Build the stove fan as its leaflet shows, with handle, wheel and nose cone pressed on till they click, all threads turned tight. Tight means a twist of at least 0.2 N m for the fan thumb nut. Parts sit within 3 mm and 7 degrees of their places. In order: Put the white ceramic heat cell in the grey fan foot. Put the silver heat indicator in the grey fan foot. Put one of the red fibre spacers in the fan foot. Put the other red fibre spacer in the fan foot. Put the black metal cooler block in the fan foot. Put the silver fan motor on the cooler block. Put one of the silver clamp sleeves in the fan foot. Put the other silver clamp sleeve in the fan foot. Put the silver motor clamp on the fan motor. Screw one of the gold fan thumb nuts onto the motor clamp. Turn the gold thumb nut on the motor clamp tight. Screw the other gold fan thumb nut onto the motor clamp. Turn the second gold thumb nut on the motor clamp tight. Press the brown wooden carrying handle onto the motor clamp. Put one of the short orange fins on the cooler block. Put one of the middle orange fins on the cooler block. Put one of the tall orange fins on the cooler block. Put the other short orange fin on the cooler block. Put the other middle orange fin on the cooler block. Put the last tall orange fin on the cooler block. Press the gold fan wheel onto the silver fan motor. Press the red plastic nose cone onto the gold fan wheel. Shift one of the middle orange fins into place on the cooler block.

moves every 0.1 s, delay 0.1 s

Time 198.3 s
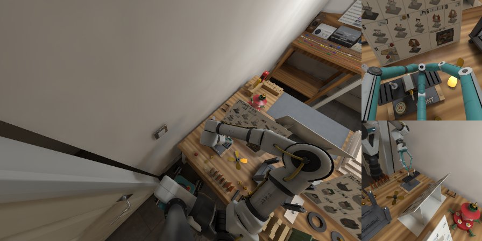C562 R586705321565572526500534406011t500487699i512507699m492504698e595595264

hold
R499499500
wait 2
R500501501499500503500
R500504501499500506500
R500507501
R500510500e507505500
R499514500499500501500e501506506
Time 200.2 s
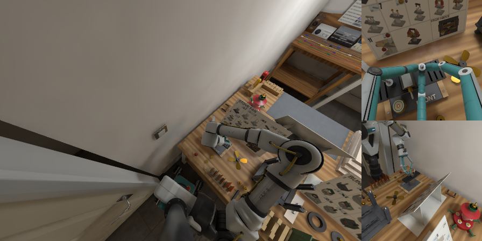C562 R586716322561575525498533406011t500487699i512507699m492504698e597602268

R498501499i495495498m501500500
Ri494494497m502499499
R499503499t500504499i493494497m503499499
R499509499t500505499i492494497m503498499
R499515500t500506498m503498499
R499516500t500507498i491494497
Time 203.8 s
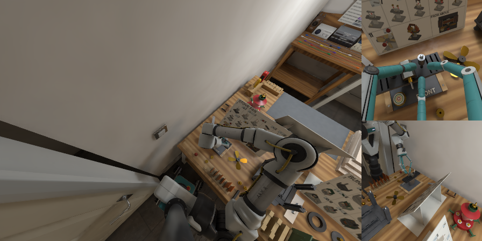C562 R582717319560576525498532405024t500482699i516509699m483509699e595601269

R504479502493501518500
R508478503490500524500
R512478505488500528500
R514480507488500530500
R516481508488500530500
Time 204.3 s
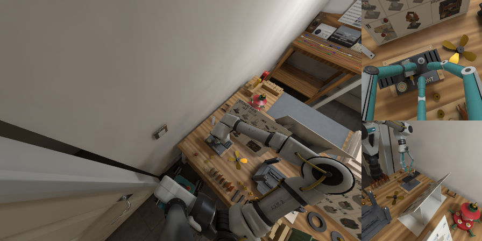C562 R583710320532594512489517402024t500482699i516509699m483509699e615606251

R517483508489500529500
R516489507491500524500
R513495506493499517500
R507498504496499510500
R502499502
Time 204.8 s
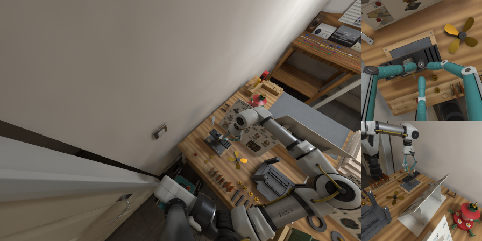C562 R587706322501600500486500401024t500482699i516509699m483509699e625618244

hold
hold
hold
R499507500
R499514501500501499500e501505503
R499518501e500504504
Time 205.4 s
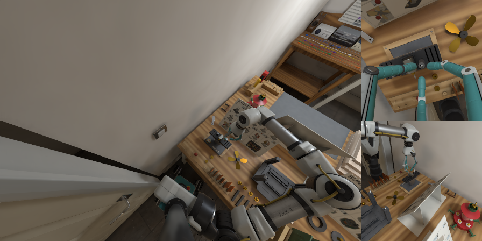C562 R587708323499600500486500401024t500482699i516509699m483509699e626619244

R498517500e501505503
R498514499
R499512499
R499508500
R499504500
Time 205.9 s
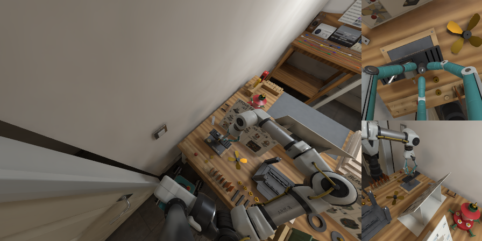C562 R588715323500600500486500401024t500482699i516509699m483509699e626621245

hold
Rt500501500i498499500m502499500
Rt500504500i496498500m504498500
Ri496498500
Rt500504500i496498500m504498500
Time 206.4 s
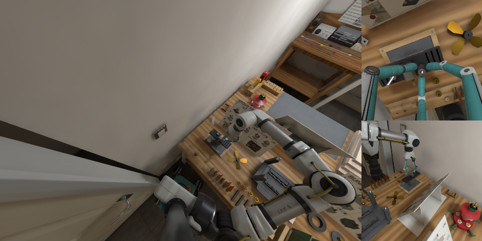C562 R588715323500600500486500401018t500485699i513508699m487508699e626621245

Rt500504500i496498500m504498500
Ri496498500
Rt500504500i496498500m504498500
Rt500501500i497498499m503498499
Rt500505498i492495497m508495497
Rt500509496i487492494m513492494
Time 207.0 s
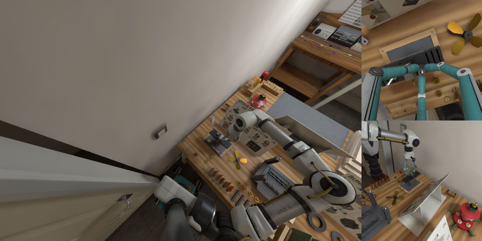C562 R588715323500600500486500401011t500488699i510506700m489506700e626621246

Rt500510496i486492494m514492494
Rt500509497i487493494
hold
Rt500508497i487494495
hold
hold
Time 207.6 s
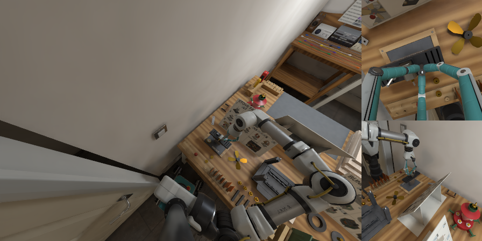C562 R588715323500600500486500401009t500489698i509505699m490506699e626621246

R499500499499500501500
R500500499499500503500
R500501500
hold
hold
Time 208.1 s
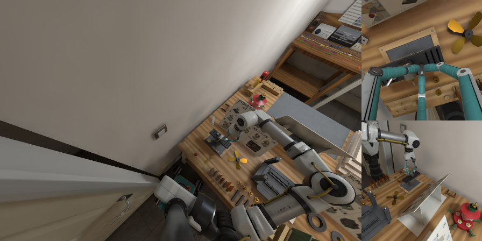C562 R588715323497600499486499401009t500489698i509505699m490506699e627622245

R497500500
hold
R498501499i487495495m514492494
hold
R499503499
R499510499
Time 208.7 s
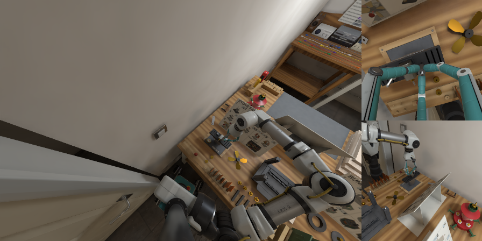C562 R588716323497600499486499401009t500489698i509505699m490506699e627622245

R499517499
R499519500
R498513500
R498507499
hold
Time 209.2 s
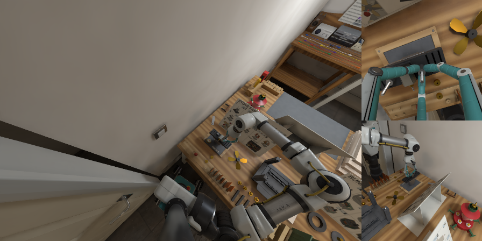C562 R588722322497600499486498401009t500489698i509505699m490506699e627625246

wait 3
Rt500504499i493498498m507496498
Rt500501500i500500501m500500501
Rt500499500i501500500m499500500
Rt500498500i501501500m499501500
Rt500498500i502501499m499501499
Rt500498500m498501500
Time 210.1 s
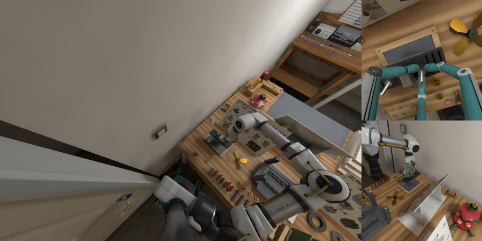C562 R588722322497600499486499401014t500487699i511506699m488507699e627625246

R498499500
Rt500498500i503501500m498501500
R498497500t500498501i503502501
R499494500t500498501
R499490500t500498501
R499486500
R499484500
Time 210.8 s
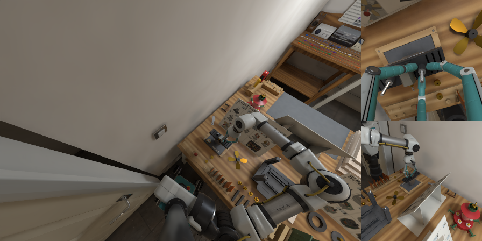C562 R588720323497600499486499401021t500483700i515509700m485508699e627624246

R499482500
R499484500
hold
hold
hold
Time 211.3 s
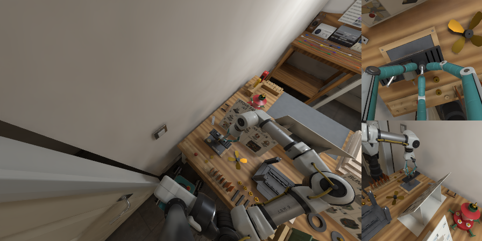C562 R588715323497600499486499401021t500483700i515509700m485508699e627623245

hold
R498489504499501500500t500495500i505503500m495503500
R497481510499503500500t500489500i510505500m490506500
R495477524500510499500i509505500e487489516
R493480537500519499500e481490527
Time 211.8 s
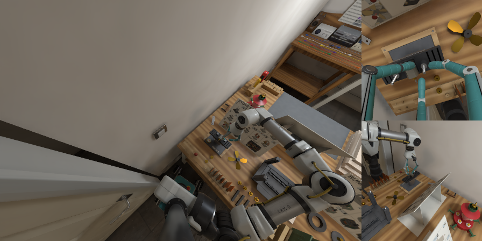C562 R587710326497600498482498402040t500473700i523513700m477513699e625621247

R491488551500530499500e474494540
R490497560499538499500e469500548
R489507564500545499500
R489514565500550498500
R489521563500554498500
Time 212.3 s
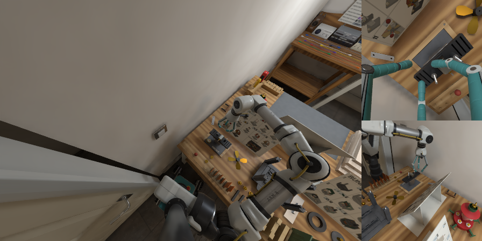C562 R584711352498600498428497430044t500472700i525514700m475514699e612621267

R489527561501555498500
R489533558501555498500
R490538555501553498500e461543546
R491544549501549498500e463551540
R492550543501544498500
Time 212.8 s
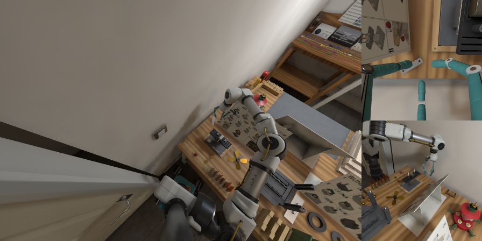C562 R581724373499600499400499492044t500472700i525514700m475514699e596634286

R494552533502535498500
R495551523502525499500e475553521
R497543513502514499500
R498534506
R499520502501502499500
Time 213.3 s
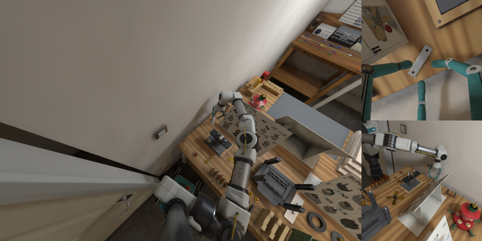C562 R581744383500600500404500526044t500472700i525514700m475514699e587653294

hold
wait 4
R498499499
hold
R498499498
hold
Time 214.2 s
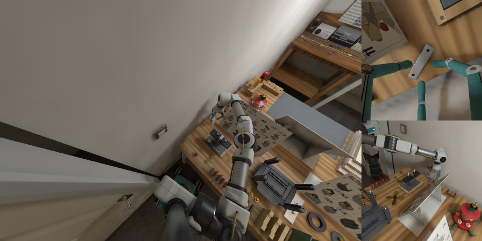C562 R580746383500600500404500527044t500472700i525514700m475514699e586655295

hold
hold
hold
R498507499
R498515499
R498520499
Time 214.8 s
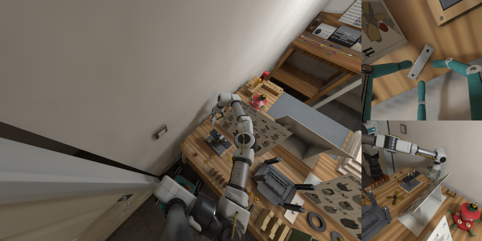C562 R580748383500600500404500527044t500472700i525514700m475514699e586656295

R498518500
R499515500
R499512499
R499508499
hold
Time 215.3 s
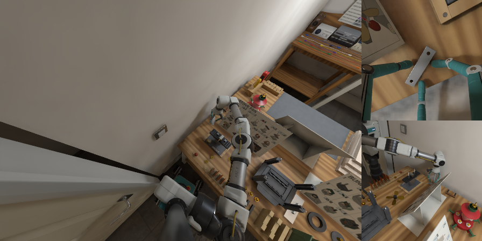C562 R580755383500600500404500527044t500472700i525514700m475514699e585661295

hold
Rt500503500i497499500m502499500
Rt500505500i495498500m504498500
Rt500505500
Rt500505500i496497500m504498500
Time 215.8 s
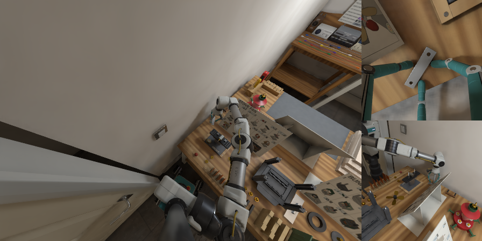C562 R580755383500600500404500527037t500476700i522513700m478513699e585661296

Rt500505500i496497500m504498500
Rt500505500i496497500m504498500
Rt500501500i496497500m504497500
Ri495497500m504497500
Rm504497500
Ri495497500m505497500
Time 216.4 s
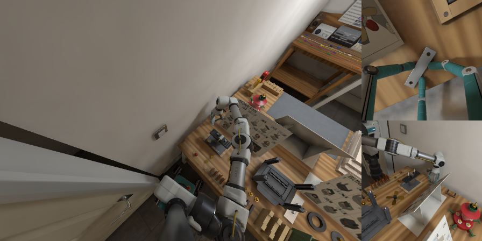C562 R580755383500600500404500527027t500478700i517510700m484510700e585661296

Ri495496499m505496499
Ri494496499m505496499
Rm505496499
Ri495496499
Ri495496500m504496500
Rm504496500
Rt500502499i495496499m505495499
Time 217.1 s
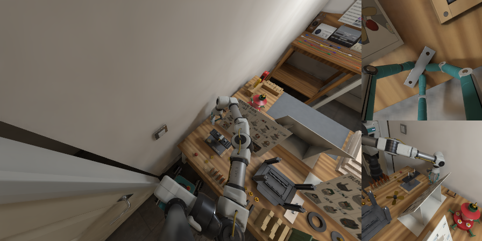C562 R580755383500600500404500527021t500477700i511508700m489508700e585661296

Ri494495499m506495499
Ri494495499m506495499
Rt500502499
Ri494495499m506495499
Ri497497498m503497498
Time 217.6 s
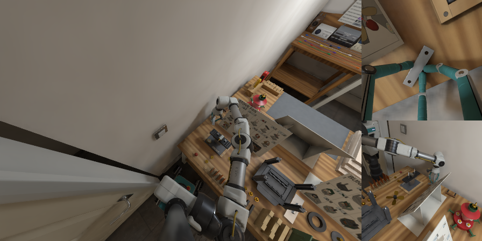C562 R580755383500600501404500527015t500474700i506505700m494505700e585661296

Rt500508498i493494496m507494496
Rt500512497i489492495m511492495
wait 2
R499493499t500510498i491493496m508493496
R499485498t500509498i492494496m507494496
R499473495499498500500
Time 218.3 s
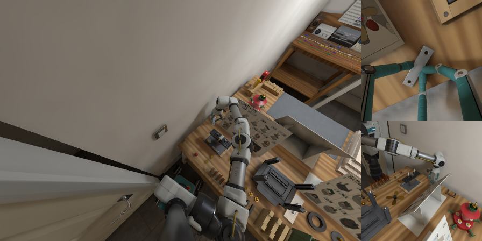C562 R580754383500600500404500527008t500479699i504503699m496503699e585660295

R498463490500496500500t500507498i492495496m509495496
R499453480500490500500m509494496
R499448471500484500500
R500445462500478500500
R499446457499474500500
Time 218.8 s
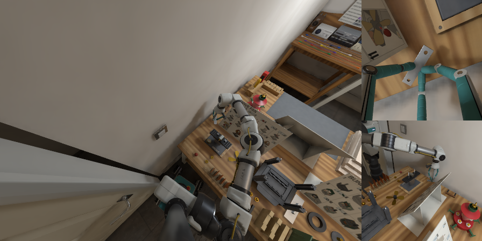C562 R580739376501600501401501514008t500479699i504503699m495503699e596643288

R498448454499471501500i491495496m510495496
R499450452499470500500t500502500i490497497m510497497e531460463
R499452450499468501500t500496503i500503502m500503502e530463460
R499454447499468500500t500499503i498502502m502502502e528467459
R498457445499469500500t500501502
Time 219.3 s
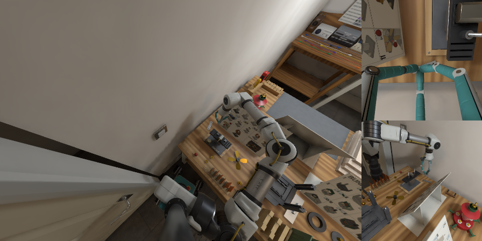C562 R580718358500600501404501473005t500484699i505500699m495500699e610626272

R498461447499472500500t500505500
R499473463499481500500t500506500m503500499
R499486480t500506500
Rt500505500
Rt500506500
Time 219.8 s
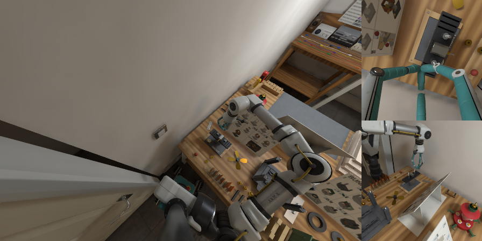C562 R580706342500600501416501445000t500491700i505501701m495502701e616619261

Rt500503500i496499499
Rt500504498i493497497m507497497
R497499503500501500500t500499499i497499498m502499498
R495499508500503500500t500489499i508505499m491505499
R492505516500508500500t500481500i518511499m482511499
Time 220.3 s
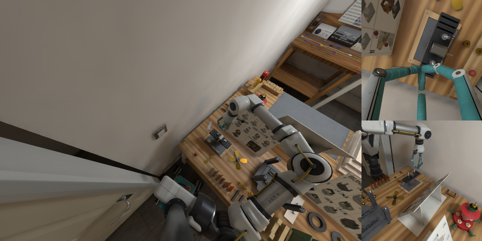C562 R579706342500600500416500446000t500492700i505502700m495502700e615619262

R490513524500514500500t500482500i519511500m482511500
R487525531500523500500t500489500
R485535536500532500500i505503500m495503500
R484542538501539500500
R485546538501544499500
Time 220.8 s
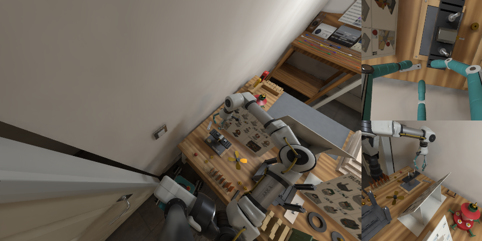C562 R575714353500600500404500472043t500472700i525514700m476514700e607625274

R486549536501545499500
R487551532500544499500
R488550527501538500500
R490548521501531500500
R494541514501521500500
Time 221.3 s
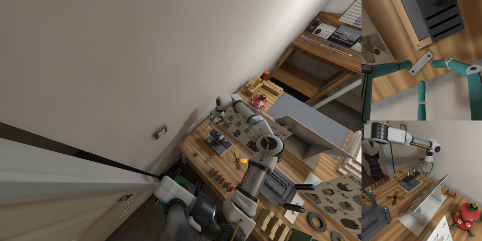C562 R571735367500600499405500531044t500471700i525514700m475514700e597638286

R496532508
R498520504
hold
hold
hold
